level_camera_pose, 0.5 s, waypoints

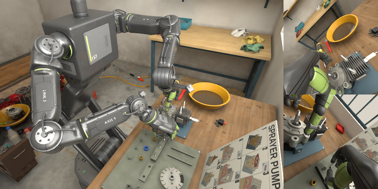R 91 601 505, 7 100 -1, 100 -7 0, 9, tips 17 30 106, 18 64 108, 6 44 74, -10 40 66, -21 39 60. L 127 543 656, -4 100 2, -50 0 -87, 77, tips 15 -1 124, 24 -92 125, 6 -93 125, -10 -41 66, -21 -39 60. Base. Camera 1476, -1 60 80, 100 2 0
R523650376507600499600493500009t500500500i500500500m500500500r500500500l500500500 L532636414496600502450500413077t500500500i500500500m500500500r500500500l500500500 B500500500

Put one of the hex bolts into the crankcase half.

R522656377507600501600493503009i499500500l501500500 Li500499501
